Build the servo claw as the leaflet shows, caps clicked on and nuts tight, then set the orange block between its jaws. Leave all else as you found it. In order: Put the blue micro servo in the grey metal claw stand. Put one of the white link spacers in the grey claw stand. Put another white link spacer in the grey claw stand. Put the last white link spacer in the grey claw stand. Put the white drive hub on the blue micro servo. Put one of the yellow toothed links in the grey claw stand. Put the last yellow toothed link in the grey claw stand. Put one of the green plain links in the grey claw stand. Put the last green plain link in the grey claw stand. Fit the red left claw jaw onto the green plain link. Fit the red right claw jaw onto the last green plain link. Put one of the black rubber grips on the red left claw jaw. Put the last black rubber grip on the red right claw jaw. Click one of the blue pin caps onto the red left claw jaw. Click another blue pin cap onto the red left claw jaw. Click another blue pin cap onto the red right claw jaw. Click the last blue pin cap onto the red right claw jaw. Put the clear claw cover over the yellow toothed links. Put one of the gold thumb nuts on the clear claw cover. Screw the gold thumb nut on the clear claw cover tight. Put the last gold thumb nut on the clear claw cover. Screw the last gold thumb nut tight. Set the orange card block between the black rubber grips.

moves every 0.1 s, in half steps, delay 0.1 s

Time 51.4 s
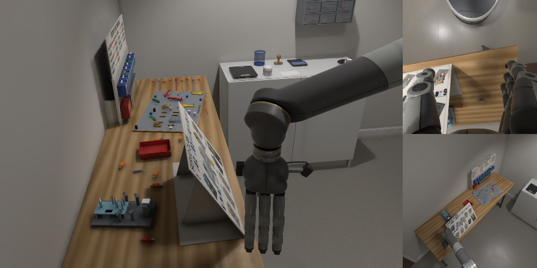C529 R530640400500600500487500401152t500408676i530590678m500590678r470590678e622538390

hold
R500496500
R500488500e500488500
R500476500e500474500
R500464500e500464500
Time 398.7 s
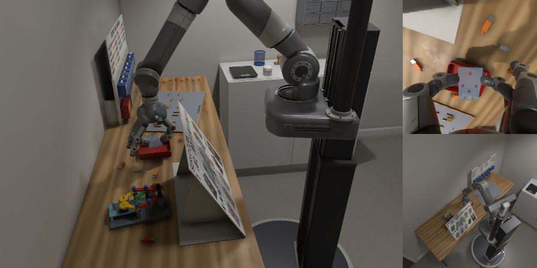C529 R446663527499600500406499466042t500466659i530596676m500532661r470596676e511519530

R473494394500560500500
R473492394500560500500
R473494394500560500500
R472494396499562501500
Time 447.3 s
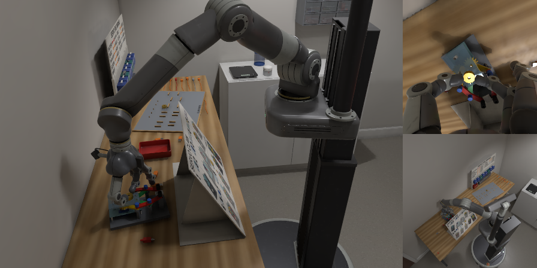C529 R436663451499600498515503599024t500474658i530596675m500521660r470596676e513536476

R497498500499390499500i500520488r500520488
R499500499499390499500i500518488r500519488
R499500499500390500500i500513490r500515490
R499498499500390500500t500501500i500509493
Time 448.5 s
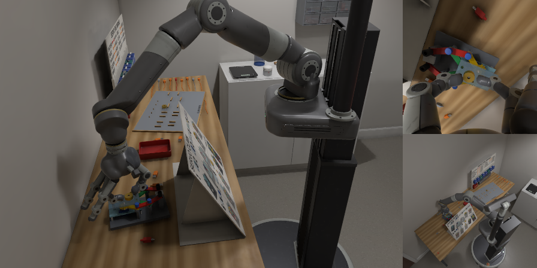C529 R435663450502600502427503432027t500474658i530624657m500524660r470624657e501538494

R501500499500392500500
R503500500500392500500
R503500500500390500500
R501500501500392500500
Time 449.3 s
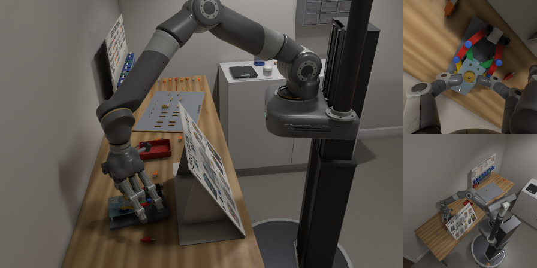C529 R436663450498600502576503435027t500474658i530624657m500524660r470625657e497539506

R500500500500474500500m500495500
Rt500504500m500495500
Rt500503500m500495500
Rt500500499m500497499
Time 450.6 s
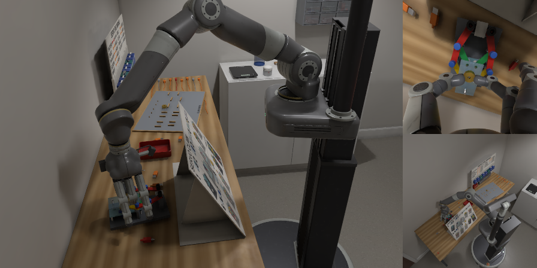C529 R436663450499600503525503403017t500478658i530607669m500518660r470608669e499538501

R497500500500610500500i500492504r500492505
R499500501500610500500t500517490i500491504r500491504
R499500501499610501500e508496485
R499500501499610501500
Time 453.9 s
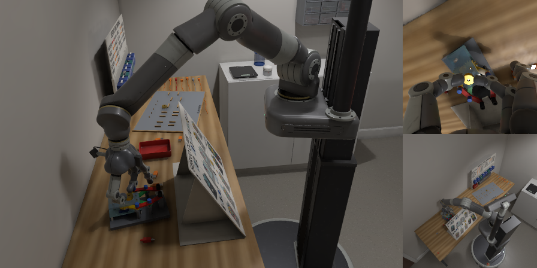C529 R434663452498600497534503594017t500477660i530595675m500517660r470596676e514536475

Rt500496500m500504500r500500499
Rt500495500i500502499m500505500r500503499
Rt500497499i500514493m500505500r500515492
Rt500500499i500517491m500503500r500520489
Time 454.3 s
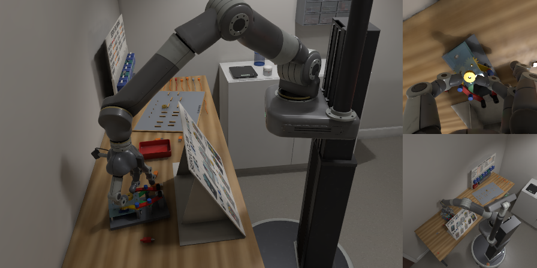C529 R436663451498600497534503594025t500473659i530596675m500522660r470596675e514536474

Ri500520488r500520488
Ri500516489r500516489
R500496503t500499500i500512491m500502500r500510492
R500482506r500506495
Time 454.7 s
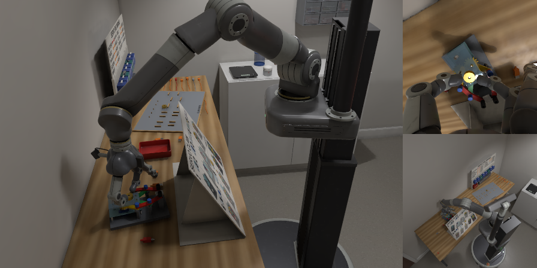C529 R436663451499600497533503594027t500473658i530621660m500524661r470621660e514536474

R501468516i500503497
R502474544r500502498
R503486577i500501499
R504498599
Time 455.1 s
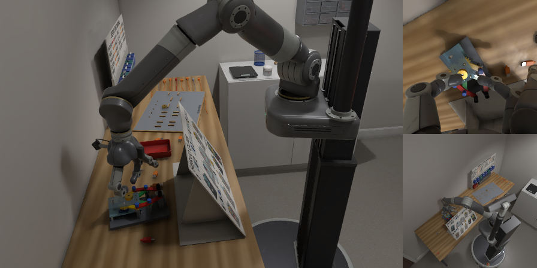C529 R436658460498600497533503594030t500472658i530624658m500526661r470623659e515530479

R505504609r500503497
R507506611
R505506612
R505506612
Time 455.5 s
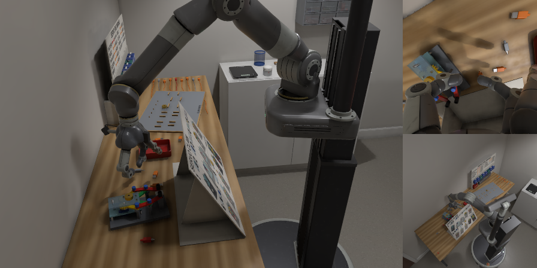C529 R437659485498600497533504594030t500472658i530624657m500526661r470622659e513525490

R505506612
R505506612501498499500
R505506612
R507506611
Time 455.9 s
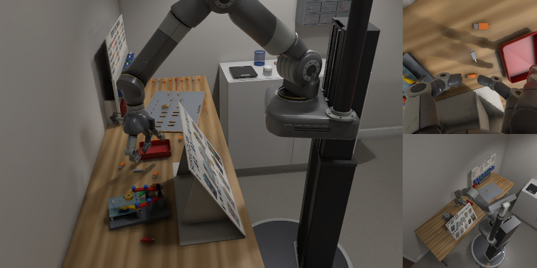C529 R438660507499600497532503595030t500472658i530624657m500526661r470622659e511523499

R505506612500500500500e486496565
R505508612
R505506612
R507506611
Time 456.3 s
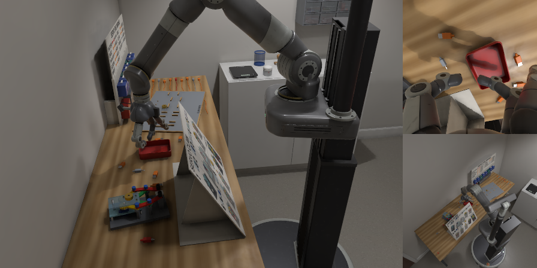C529 R439662532499600497532503595030t500472658i530624657m500526661r470622659e508523513

R505506612
R505506612500498500500
R505506612
R505506612
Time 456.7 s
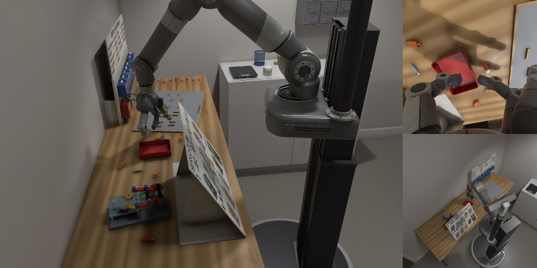C529 R440663556499600497531504595030t500472658i530624657m500526661r470622659e505524526

R507506611
R505506612
R505506612
R505508612
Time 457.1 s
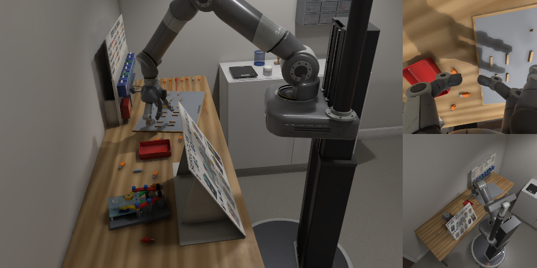C529 R442665584499600497531503595030t500472658i530624657m500526661r470622659e502530543

R505506612
R507506611501498501500
R507506611
R504506611
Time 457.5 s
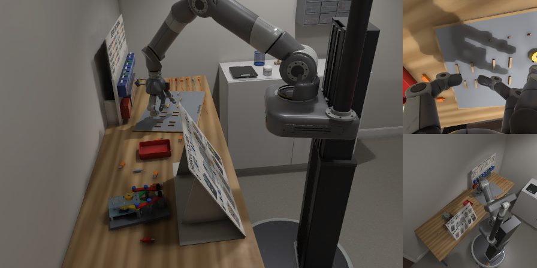C529 R443666606499600497530503595030t500472658i530624657m500526661r470622659e502536554

R504506611
R505508609
R506506604
R505504588
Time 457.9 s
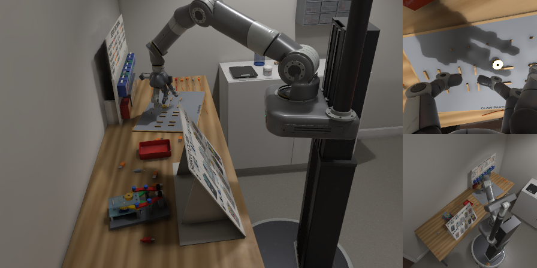C529 R443667630499600497530503595030t500472658i530624657m500526661r470622659e502547568

R504504567501498501500
R502504544
R500502527
R501500516
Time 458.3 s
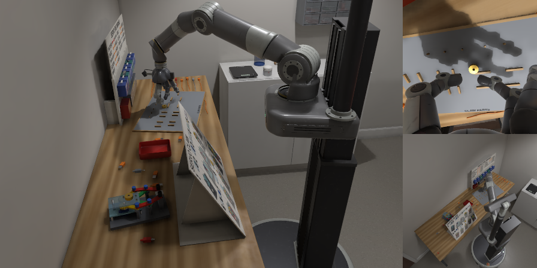C529 R444668644499600497529503596030t500472658i530624657m500526661r470622659e503557579

R501500507
R498500504
R500500503
hold
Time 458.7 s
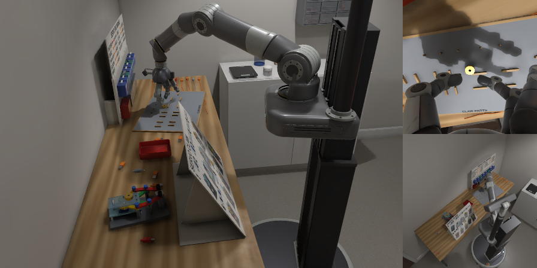C529 R444668646499600497529503596030t500472658i530624657m500526661r470622659e503558579

hold
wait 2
R499502499
R499512499
R499522501499498499500
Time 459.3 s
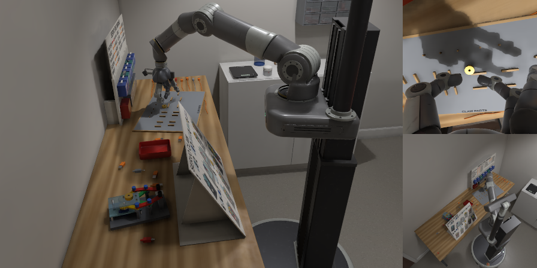C529 R444669646499600497529503596030t500472658i530624657m500526661r470622659e503559579

R499530501499496499500
R500532500
R500526500
R500518500
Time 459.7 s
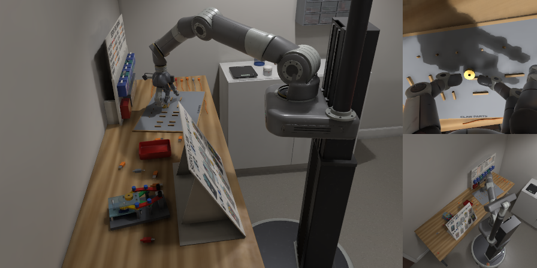C529 R444674646500600496528504596030t500472658i530624657m500526661r470622659e503563581

hold
R500502500
hold
Rt500504500m500495500r500503498
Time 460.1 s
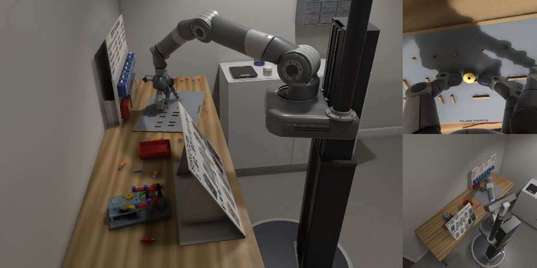C529 R444677646499600496528504596030t500472658i530624657m500526661r470622659e502564581

Rt500505500
Rm500494500
Rt500504500m500494500
Rt500499500m500494500
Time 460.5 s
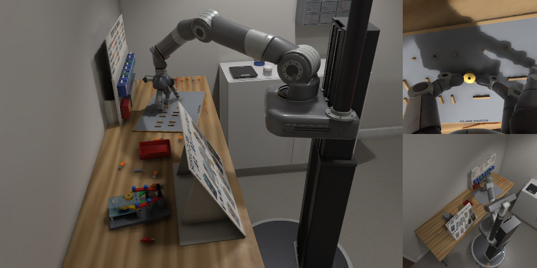C529 R444677646499600497528503596022t500476658i530624657m500521661r470624657e502564581

Rt500500499m500497498r500500501
R500500500t500501498i500495504m500495497r500495504
R500494500i500493505m500497497r500493506
R500486500t500504498i500493506m500495498r500495504
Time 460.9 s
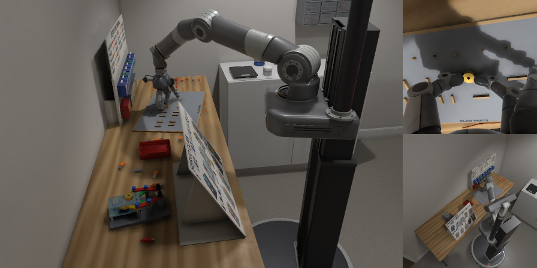C529 R444677646499600497528504596019t500476658i530623658m500518660r470624658e502564581

R500476500t500505498i500494505r500499500
R500472500i500494505m500495498r500501499
R500472500t500506498i500493505m500494498r500501499
R500474500t500506497i500494504m500492497r500502499
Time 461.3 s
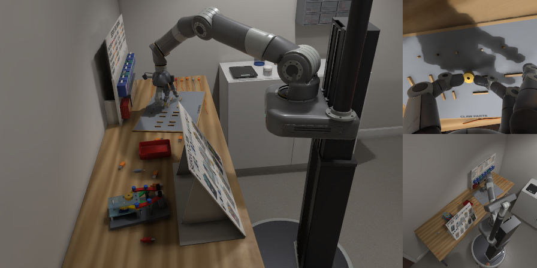C529 R444672646499600497528503596018t500476658i530614666m500518660r470612667e503561580

R501484499t500506497i500494504r500501499
Rt500507497i500494504m500490496r500501499
R500500500t500508496i500494504m500490495r500498501
Ri500495503m500489495r500494504
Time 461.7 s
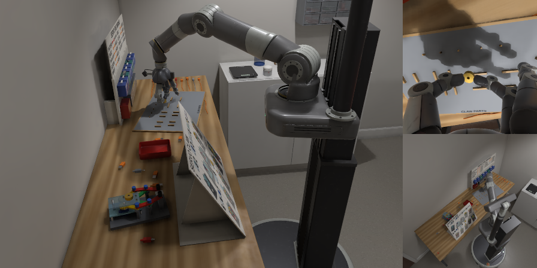C529 R444669646499600497528503596017t500477658i530608670m500517660r470613667e503559580

R500498497t500508496i500496502r500493505
R498496483501494499500i500496502r500493504
R494494464503488500500i500496502
R493494439501484501500t500505498i500496502m500493497r500498501
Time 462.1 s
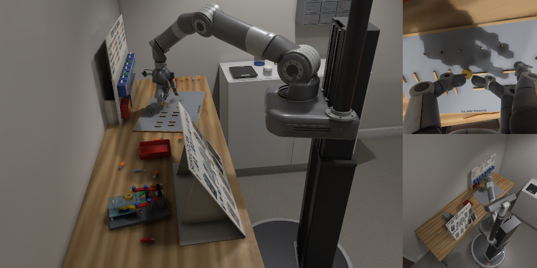C529 R444669644500600497526503596005t500482656i530602673m500510657r470606671e503558579

R492494420500478500500t500499503i500524483m500502504r500521484
R490492403501472499500t500501503m500501505
R489490393501470499500t500503503m500500504r500517487
R489490391501470499500t500505501
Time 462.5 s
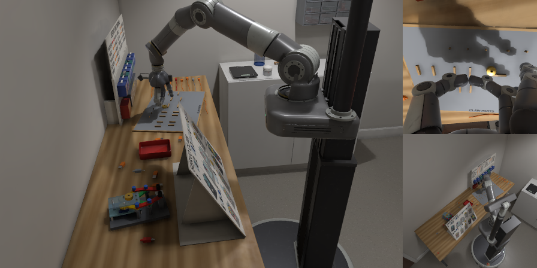C529 R442667628499600498510502600000t500484657i530618663m500508659r470618662e502547569

R489490393500468500500t500505500
R487492392499464499500t500501499m500498499
R489492393500462497500t500503498i500496503m500493496r500496503
R489492391500458500500t500506496i500493506m500489493r500493506
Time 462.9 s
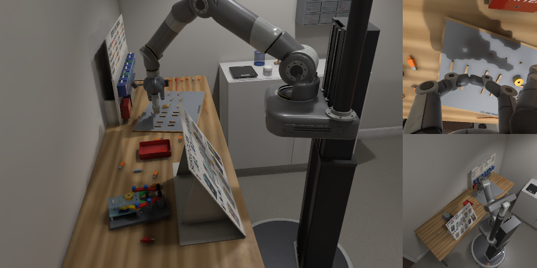C529 R439665601500600499480501598000t500487658i530624657m500508661r470625657e502535554

R487490392500454500500t500507496i500493506m500488493r500493506
R489490393500450500500i500492506r500492506
R489492393499446499500i500492506r500492506
R489492393499442499500i500492506r500492506
